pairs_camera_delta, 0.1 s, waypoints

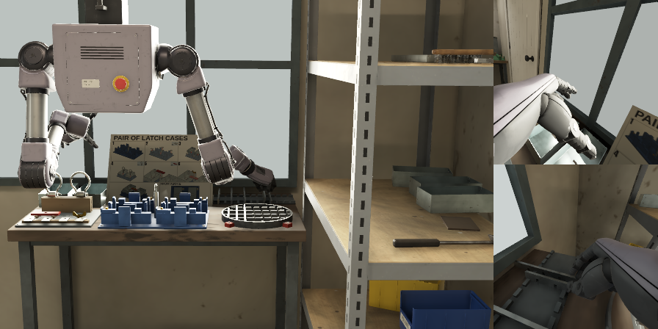R 68 96 2373, 4 72 69, 100 -6 0, 11, tips 15 34 124, 22 60 126, 5 60 125, -11 40 66, -27 38 59. L -629 -89 2305, 22 47 85, 87 30 -39, 96, tips 15 12 123, 26 -105 124, 5 -106 125, -16 -106 122, -40 -102 103. Base. Camera 589, 1 -98 -18

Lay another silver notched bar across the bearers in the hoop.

R: position x=+25 y=-1 z=+71 rotation rx=+1.1 ry=+1.5 rz=-1.0 grip=-1 thumb thumb_x=+0 thumb_y=+0 thumb_z=+0 index index_x=+0 index_y=-1 index_z=+0 middle middle_x=+0 middle_y=-1 middle_z=+0 ring ring_x=+0 ring_y=+0 ring_z=+0 little little_x=+0 little_y=+0 little_z=-1 | L: position x=+0 y=+0 z=+0 rotation rx=-0.6 ry=-0.1 rz=-0.2 | base forward=+0 left=+1 turn_left=+0.0
